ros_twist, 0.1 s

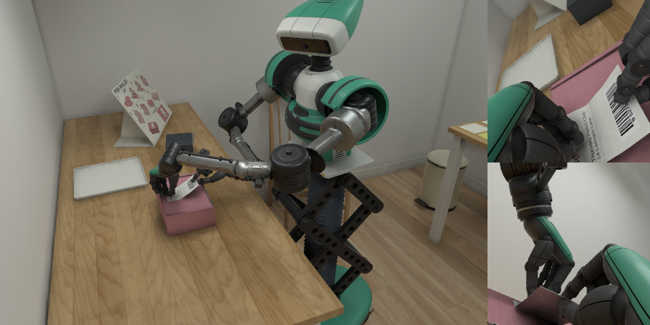R 466 -6 958, 90 -3 -43, 42 -14 90, 0, tips 16 44 123, 16 54 125, 7 45 62, -10 43 56, -22 42 51. L 551 -1 938, 2 -8 -100, -12 99 -9, 0, tips 14 -44 122, 22 -49 125, 4 -49 124, -13 -51 122, -28 -53 109. Base. Camera 685 1074 1605, -30 -83 -47, -94 35 -2

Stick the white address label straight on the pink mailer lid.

right_twist: {linear: {x: -0.009, y: 0.005, z: -0.042}, angular: {x: 0.00, y: 0.00, z: 0.00}}
right_gripper: {position: 0.001}
right_thumb: {thumb_x: 0.000, thumb_y: 0.000, thumb_z: 0.000}
right_index: {index_x: 0.000, index_y: 0.000, index_z: 0.000}
right_middle: {middle_x: 0.000, middle_y: 0.000, middle_z: 0.000}
right_ring: {ring_x: 0.000, ring_y: 0.000, ring_z: 0.000}
right_little: {little_x: 0.000, little_y: 0.000, little_z: 0.000}
left_twist: {linear: {x: -0.065, y: 0.006, z: 0.041}, angular: {x: 0.00, y: 0.00, z: 0.00}}
left_gripper: {position: 0.000}
left_thumb: {thumb_x: 0.007, thumb_y: -0.022, thumb_z: -0.021}
left_index: {index_x: -0.005, index_y: 0.017, index_z: -0.013}
left_middle: {middle_x: -0.001, middle_y: 0.011, middle_z: -0.005}
left_ring: {ring_x: 0.000, ring_y: 0.000, ring_z: 0.000}
left_little: {little_x: 0.000, little_y: 0.000, little_z: 0.000}
cmd_vel: {linear: {x: 0.000, y: 0.000}, angular: {z: 0.00}}
